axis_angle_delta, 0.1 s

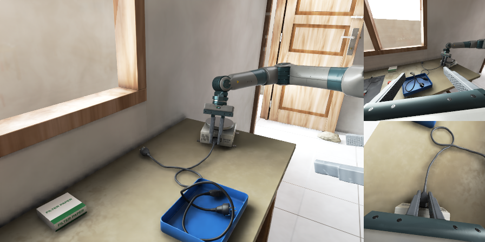R 561 -544 44, 16 28 -95, 86 -52 0, 24. L 558 82 319, 39 -89 -25, -90 -43 12, 128. Camera 980 454 563, -24 -90 -37, -97 24 3

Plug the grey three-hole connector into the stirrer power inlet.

right position: -0.7 -1.1 0.1; rotation: -0.76 0.59 0.27 1.1; gripper: 1.4
left position: 0.0 0.1 0.0
